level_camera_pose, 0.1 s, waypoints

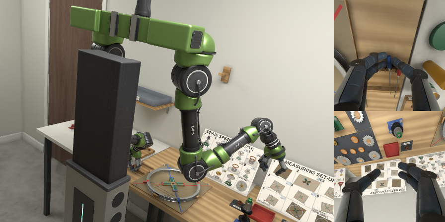R 573 560 1077, 25 93 28, -74 0 67, 38, tips 0 -28 145, 12 27 147, -12 27 147. L -76 893 1479, 0 100 0, -80 0 60, 9, tips 0 13 145, 12 -13 146, -12 -13 146. Base. Camera 914, 5 31 95, 99 -16 0
R643640519525593528426500567038t500500500i500500500m500500500 L481723620500600500420500560009t500500500i500500500m500500500 B500500500

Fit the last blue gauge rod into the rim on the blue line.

R643640519525593527426500567039i500501500 L481723620500600500420500560020t500506501i500495501m500494501
